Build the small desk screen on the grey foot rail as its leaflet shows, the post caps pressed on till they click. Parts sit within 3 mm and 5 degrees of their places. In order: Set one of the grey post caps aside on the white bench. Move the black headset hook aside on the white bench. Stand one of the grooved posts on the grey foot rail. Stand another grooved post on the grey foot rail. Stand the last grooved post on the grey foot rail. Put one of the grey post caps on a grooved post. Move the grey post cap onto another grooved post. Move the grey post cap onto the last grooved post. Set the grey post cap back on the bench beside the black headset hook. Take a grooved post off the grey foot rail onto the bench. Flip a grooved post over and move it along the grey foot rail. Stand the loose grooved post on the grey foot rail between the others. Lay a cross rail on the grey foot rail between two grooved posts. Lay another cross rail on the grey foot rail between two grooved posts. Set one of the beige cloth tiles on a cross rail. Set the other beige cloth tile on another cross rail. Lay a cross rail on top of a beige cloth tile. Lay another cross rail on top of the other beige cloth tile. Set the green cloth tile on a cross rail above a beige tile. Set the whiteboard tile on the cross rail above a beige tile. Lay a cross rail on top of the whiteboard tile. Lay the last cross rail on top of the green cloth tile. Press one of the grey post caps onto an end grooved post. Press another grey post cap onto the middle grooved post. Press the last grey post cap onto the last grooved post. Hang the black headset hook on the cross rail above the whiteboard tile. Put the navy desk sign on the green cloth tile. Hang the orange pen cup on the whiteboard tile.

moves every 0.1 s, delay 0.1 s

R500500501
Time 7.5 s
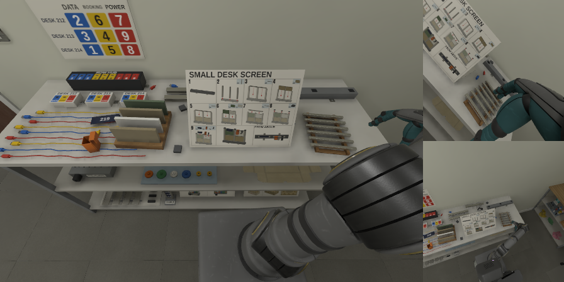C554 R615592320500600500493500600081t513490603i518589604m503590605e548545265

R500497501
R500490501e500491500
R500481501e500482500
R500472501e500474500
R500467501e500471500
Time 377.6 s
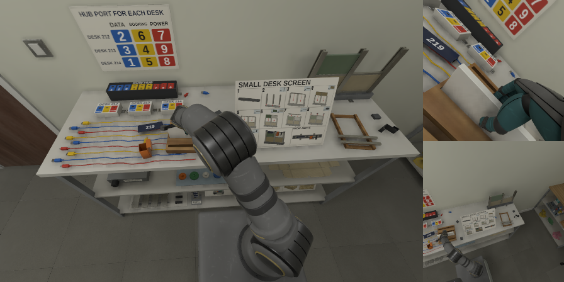C554 R476654377500600500499500600022t513522605i518556606m503557605e509562293

R501521500
R501517500
R501512500
hold
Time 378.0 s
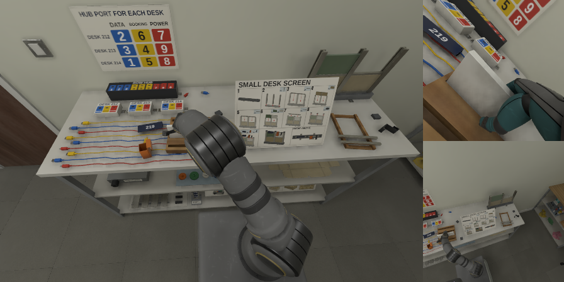C554 R476661377500600500499500600022t513522605i518556606m503557605e505565294

hold
Rt500503500i500496500m500497500
Rt500506500i500494500m500495500
Ri500494500m500495500
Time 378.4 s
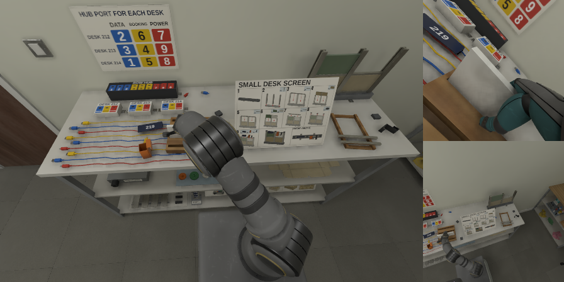C554 R476662377500600500499500600018t513524605i518554606m503555605e504566295

Rt500505500i500494500m500495500
Rt500505500i500494500m500495500
Rt500505500i500499500m500494500
Rt500502499i500496498m500499499
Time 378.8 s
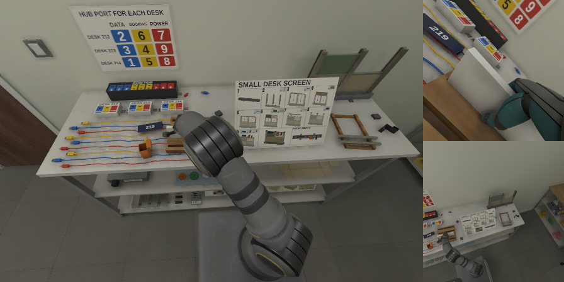C554 R476662377500600500499500600009t513528605i518550607m503550606e504566295

Rt500506497i499494497m500498498
Rt500509497i499492497m500497498
hold
Rt501508498
hold
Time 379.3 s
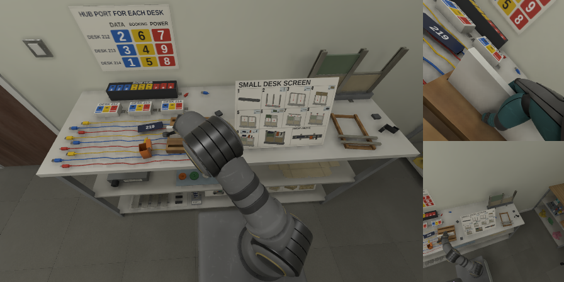C554 R476662377500600500499500600008t513529604i518549606m503550605e504566294

hold
R501487500
R501474500
R501461500
R501456500
R502453501
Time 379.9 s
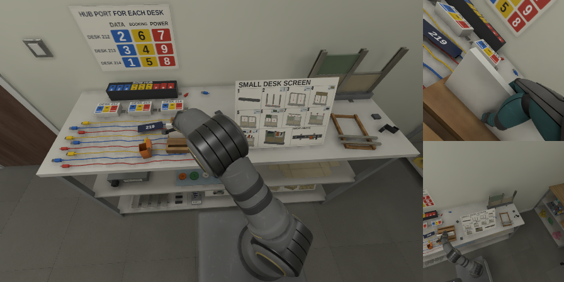C554 R476655377500600500499500600008t513529605i518549605m503550605e508562293

R501453500
R502452501
R504451502
R510446506502499500500
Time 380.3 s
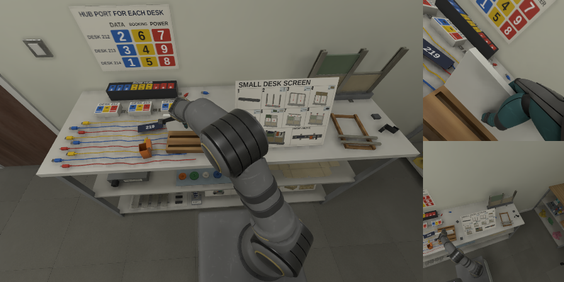C554 R476641377500600500499500600008t513529605i518549605m503550605e514557290

R517440511503498501500
R523436515505498501500
R528434517506498501500
R530433518507499501500
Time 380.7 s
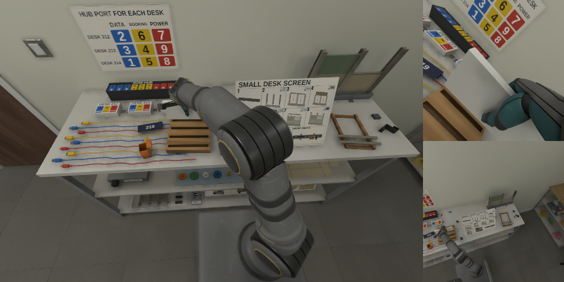C554 R481623380499600504497496600008t513529605i518549605m503550605e522552287

R532434518507499501500
R534435519508499502500
R536437520508500502500
R539440522509500502500
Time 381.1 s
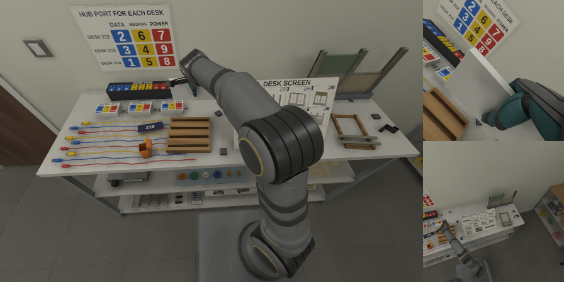C554 R489605385498599510496490599008t513529605i518549605m503550605e527550284

R542445523510501502500
R542456522510501502500
R539468520509501502500
R528481514
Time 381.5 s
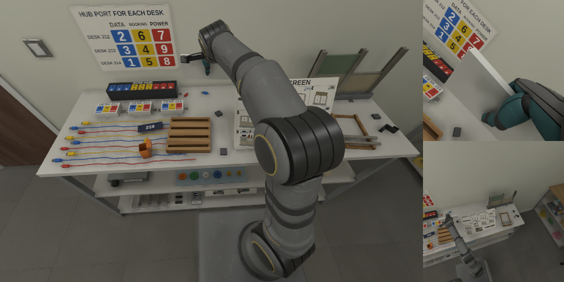C554 R502587393495598521497479598008t513529605i518549605m503550605e532548283

R517490508504500501500
R507496504
hold
hold
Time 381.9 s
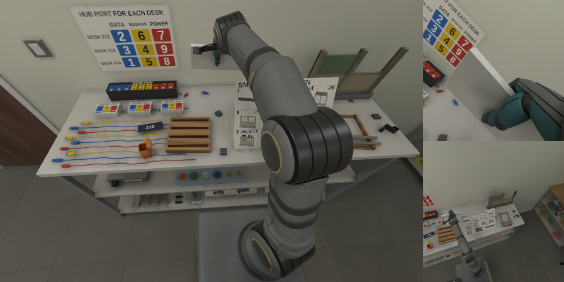C554 R507583396494597525498475597008t513529605i518549605m503550605e533548283

hold
B500499500
B501495500
B502489500
